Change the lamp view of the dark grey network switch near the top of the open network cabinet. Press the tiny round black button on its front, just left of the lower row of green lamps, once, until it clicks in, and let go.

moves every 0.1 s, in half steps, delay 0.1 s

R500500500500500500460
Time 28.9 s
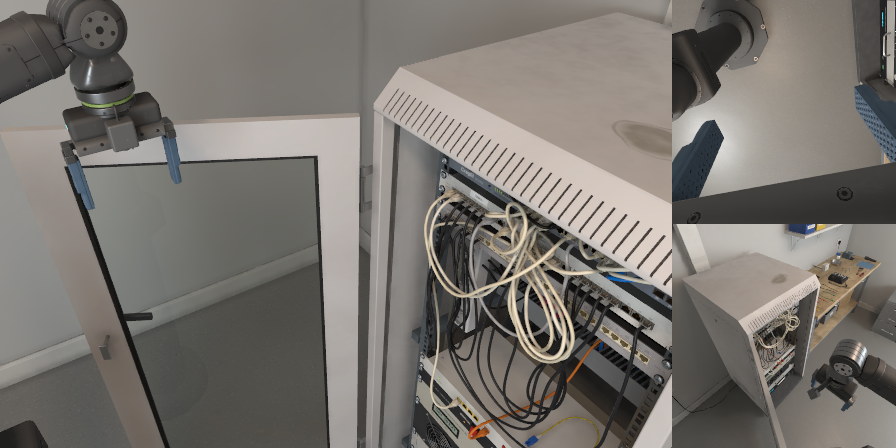C536 R426603414500600500586500551110

R509504500502502496460
R522508499504506491460
R541514495506510483500
R559520494510512476500
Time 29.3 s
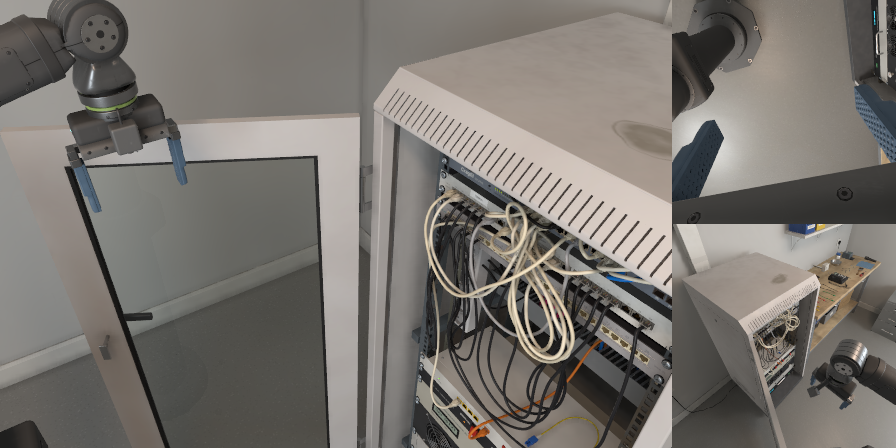C536 R429604414504600502587496549102

R576526492513514470460
R586528493514514467460
R593530493512514464460
R598530495513514463470
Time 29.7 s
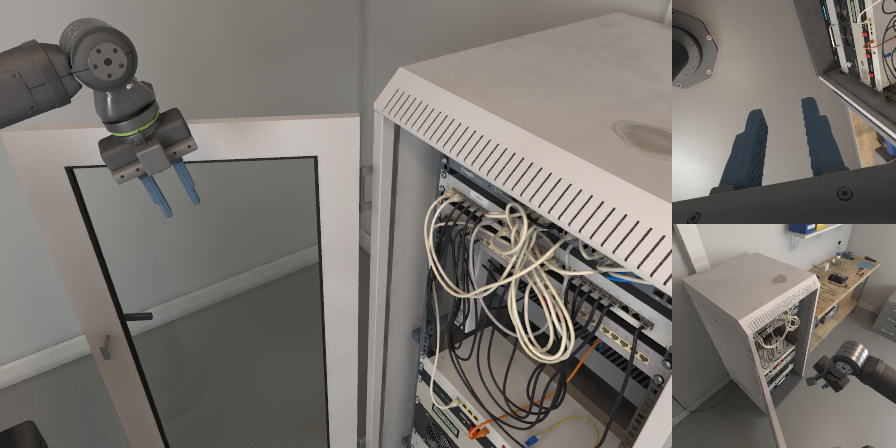C536 R445609412525596509588474539020

R600530494513512463500
R605530495512510461500
R610530500511508459500
R612528503511506459500
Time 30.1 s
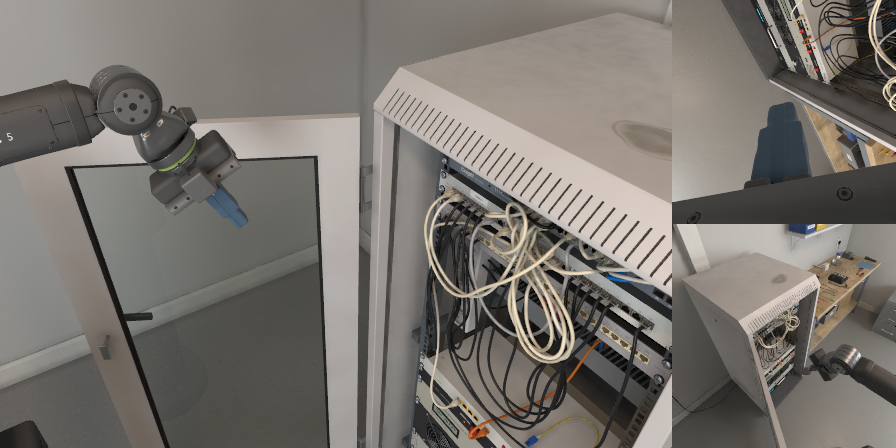C536 R466616412550586514581448529000

R614526507514502460500
R618524509514500460500
R615522513514498460500
R618520521514496460500
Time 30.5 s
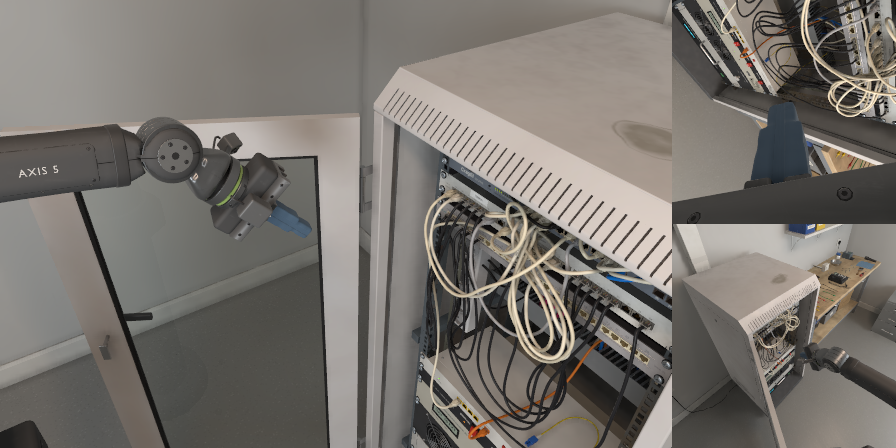C536 R490621413571567520564426521000

R612514526515492462500
R611512529515490462500
R604506533516488463500
R601506540516486463500
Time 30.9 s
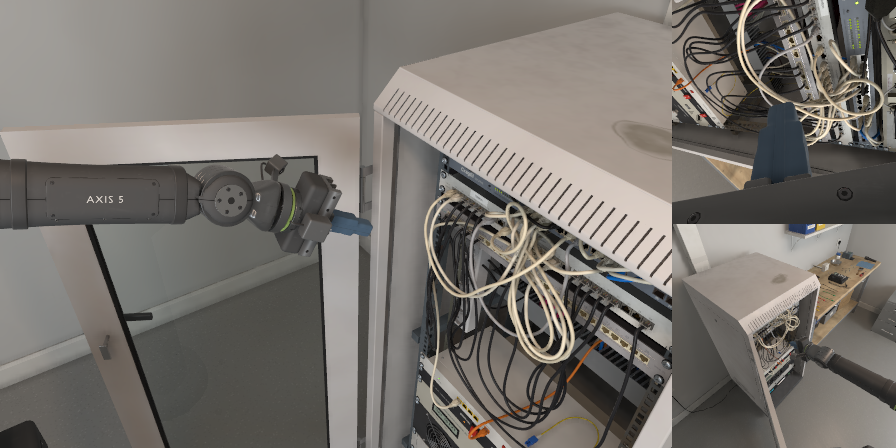C536 R512624419584544530541410516000

R595500542517484465500
R589498544517484465500
R589496548516482468500
R585496548515486471500
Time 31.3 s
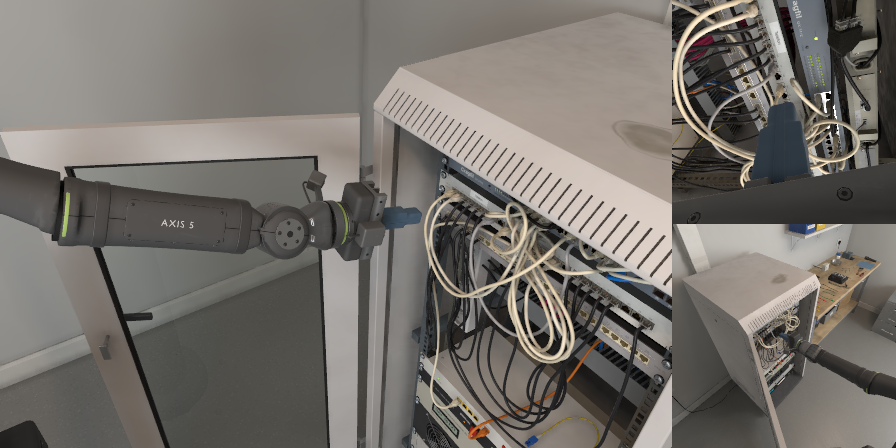C536 R531624428588519544517402508000

R578496545512488477500
R564496540509492483500
R549496530505496488500
R531500522502498492500
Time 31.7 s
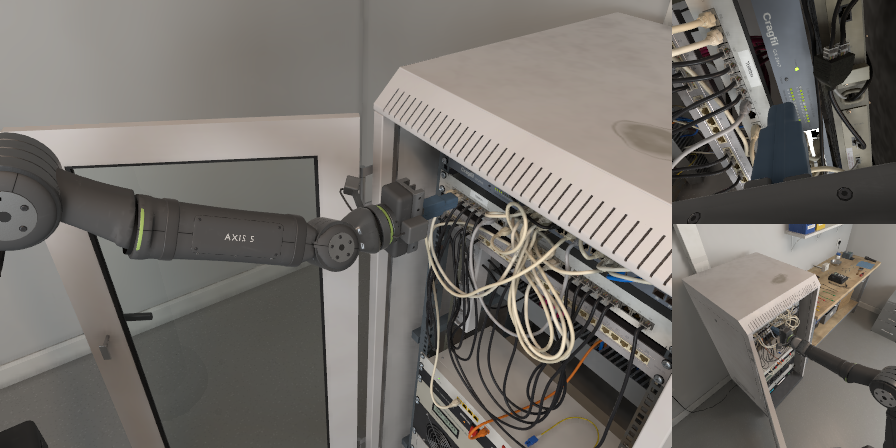C536 R546623437586502551503400501000

R518500511
hold
hold
R503500501
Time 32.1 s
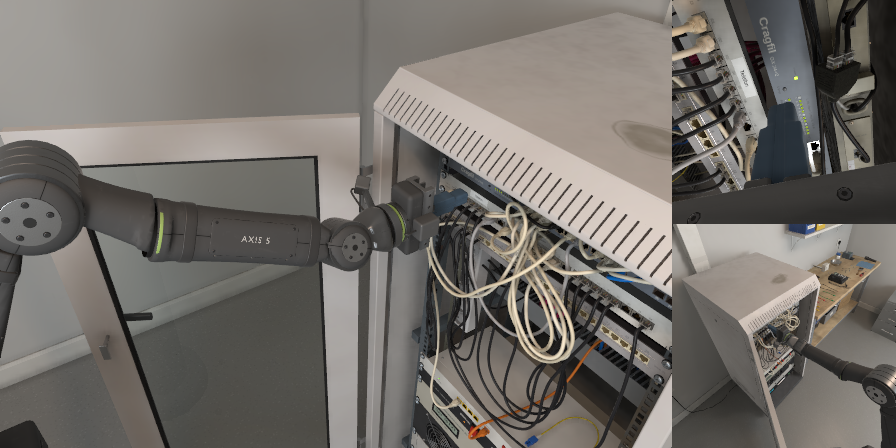C536 R549623439586500552500400500000

R515500506
R527500512
R535500517
R536502519
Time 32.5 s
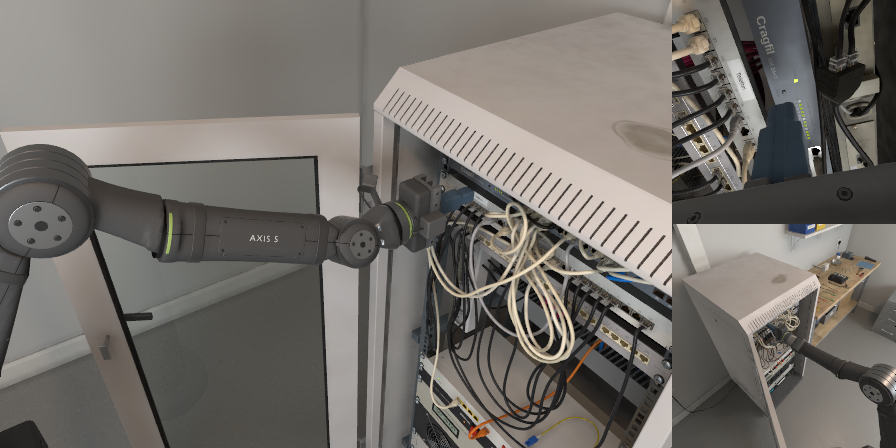C536 R553623441586500552500400500000

R530502517
R523502512
R514498508
R511500507
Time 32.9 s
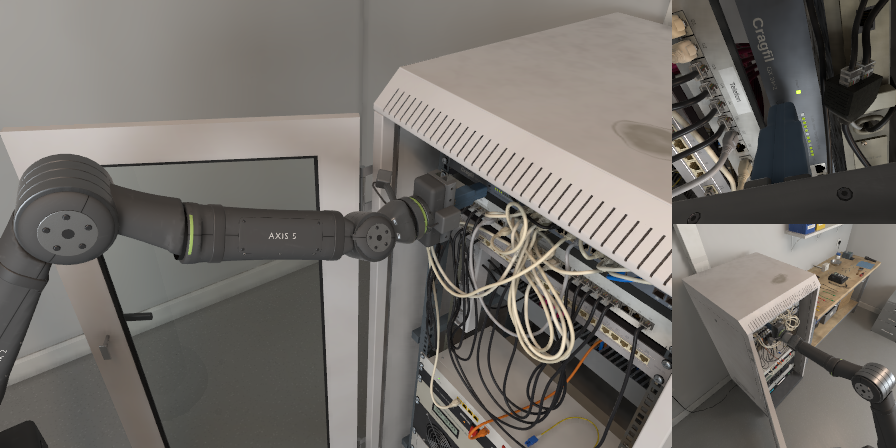C536 R559623444586500552500400500000

R508498507
R506500503
R505500502
R506500503
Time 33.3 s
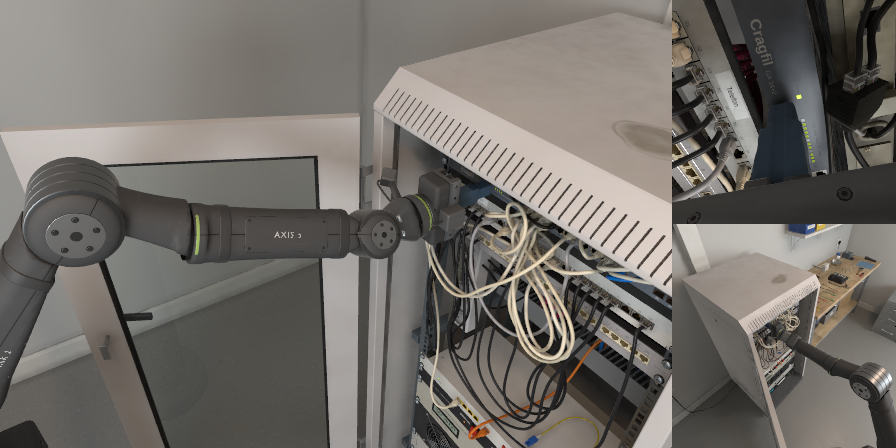C536 R560623445586500552500400500000

R506500503
R505500504
R505500504
R505500504
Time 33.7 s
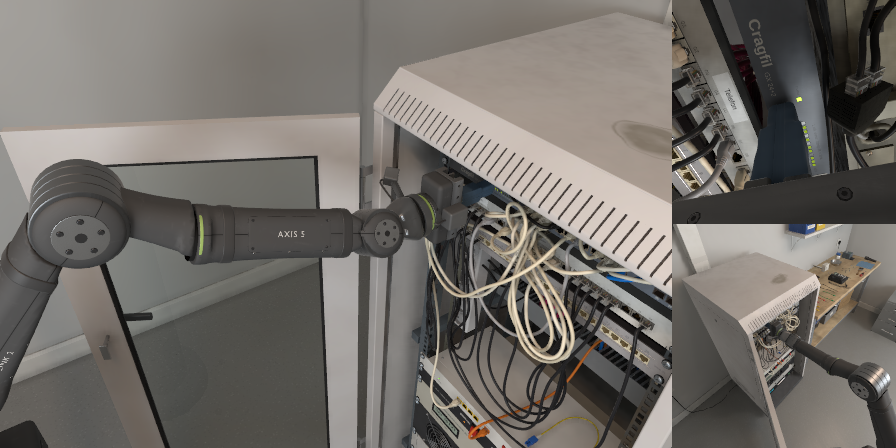C536 R562623445586500552500400500000

R505500504
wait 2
R490500494
R471500485
R442500466
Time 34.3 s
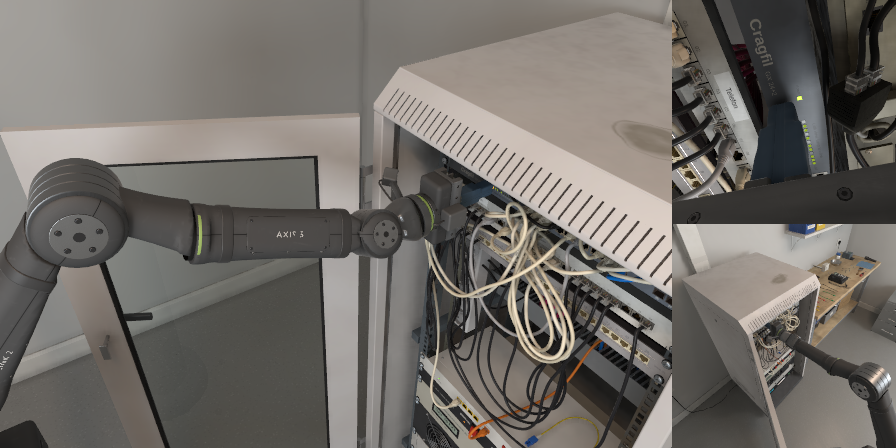C536 R560623445586500552500400500000

R421502453500500500540
R406498443500500500540
R406500443500500500540
R410500447500500500540
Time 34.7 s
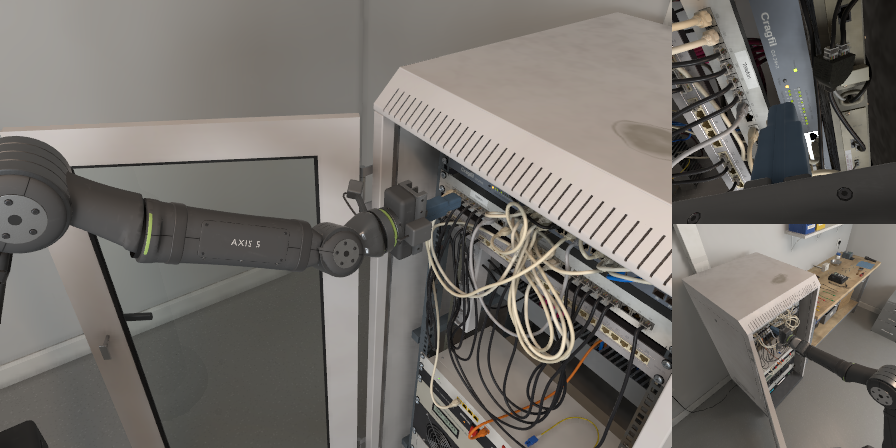C536 R544623435586500552500400500000

R424502456498500501540
R442500466498500501540
R462500478500500500540
R482502489501500502539
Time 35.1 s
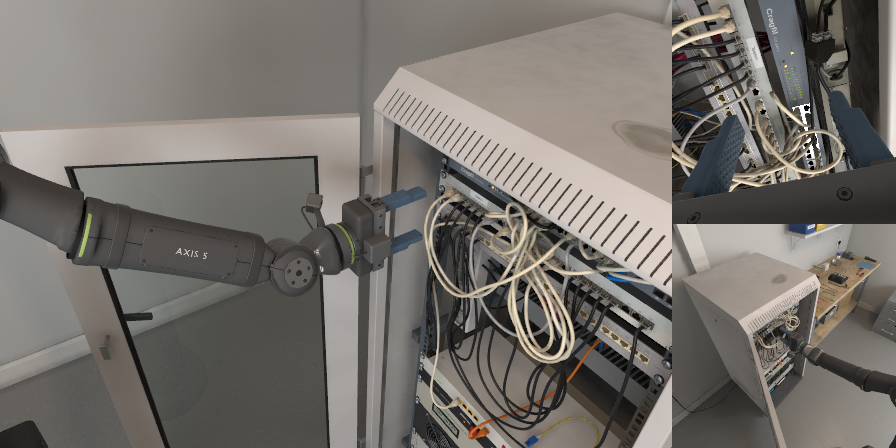C536 R530623426586500551500400500082

hold
R500500500500500500500
hold
hold
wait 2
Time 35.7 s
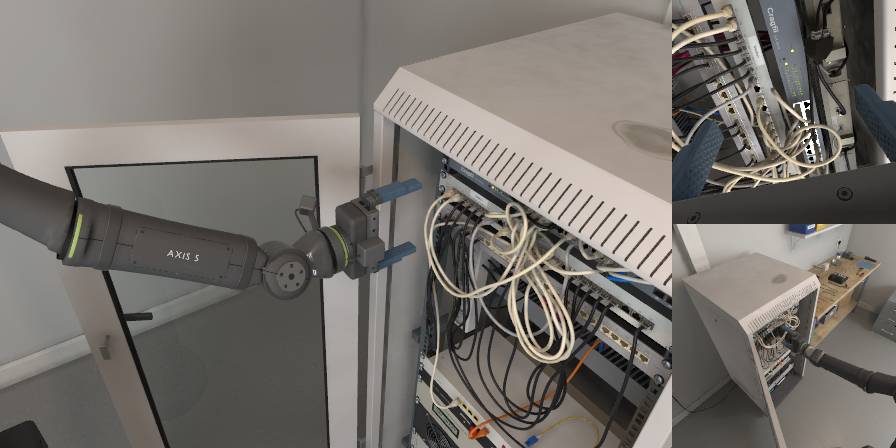C536 R528623425586500551500400500110

hold
hold
hold
hold
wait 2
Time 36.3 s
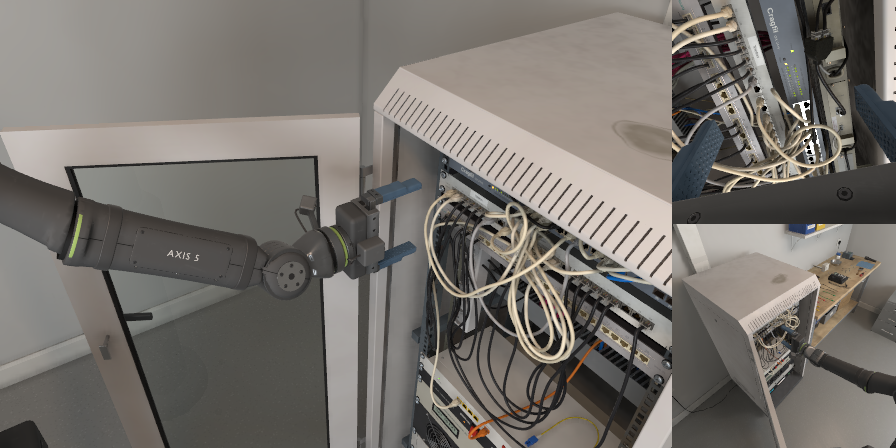C536 R528623425586500551500400500110

hold
hold
hold
hold
hold
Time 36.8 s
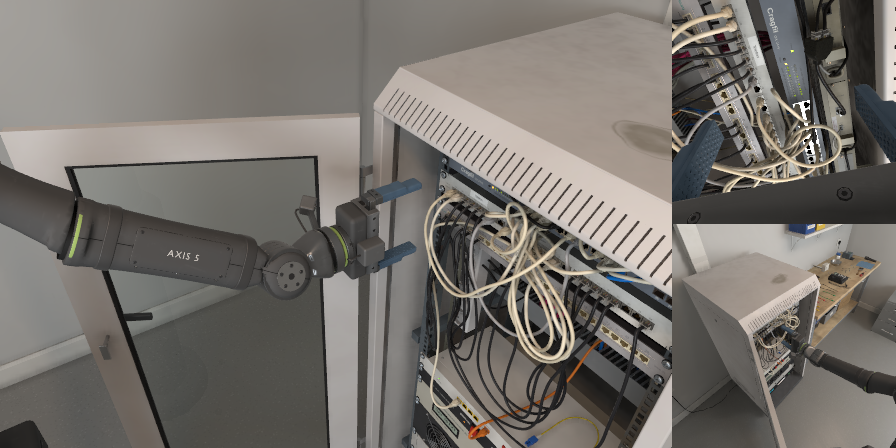C536 R528623425586500551500400500110

done
